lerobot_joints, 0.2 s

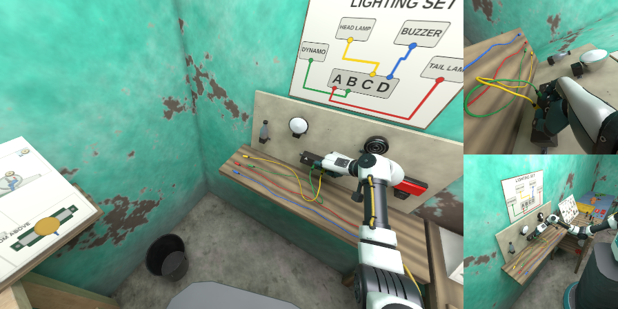R joints 36 16 82 52 -73 -73, 644 -248 99, 49 0 -87, 38 90 21, 10, tips 17 29 106, 17 65 108, 7 43 74, -10 40 65, -22 39 57. Torso joints 342. Base. Head 13 41. Camera 94 14 649, 71 17 -68, 22 -98 -1
{"j1.pos": 35.9, "j2.pos": 16.4, "j3.pos": 81.6, "j4.pos": 51.6, "j5.pos": -73.2, "j6.pos": -73.5, "grip.pos": 10, "thumb_x.pos": 17.4, "thumb_y.pos": 29.4, "thumb_z.pos": 106.4, "index_x.pos": 17.4, "index_y.pos": 65.1, "index_z.pos": 108.1, "middle_x.pos": 6.5, "middle_y.pos": 43.1, "middle_z.pos": 73.5, "ring_x.pos": -9.8, "ring_y.pos": 40.0, "ring_z.pos": 65.0, "little_x.pos": -21.7, "little_y.pos": 38.9, "little_z.pos": 57.2, "t1.pos": 342.4, "forward.pos": 0.0, "left.pos": 0.0, "turn_left.pos": 0.0, "pan.pos": 12.5, "tilt.pos": 40.9}

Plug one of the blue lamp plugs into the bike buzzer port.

{"j1.pos": 34.7, "j2.pos": 17.2, "j3.pos": 86.2, "j4.pos": 51.6, "j5.pos": -75.4, "j6.pos": -70.3, "grip.pos": 10, "thumb_x.pos": 17.8, "thumb_y.pos": 28.9, "thumb_z.pos": 106.7, "index_x.pos": 17.2, "index_y.pos": 64.8, "index_z.pos": 108.0, "middle_x.pos": 6.5, "middle_y.pos": 43.2, "middle_z.pos": 73.8, "ring_x.pos": -9.8, "ring_y.pos": 40.1, "ring_z.pos": 65.6, "little_x.pos": -21.1, "little_y.pos": 38.9, "little_z.pos": 58.9, "t1.pos": 342.4, "forward.pos": 0.0, "left.pos": 0.0, "turn_left.pos": 0.0, "pan.pos": 12.5, "tilt.pos": 41.0}
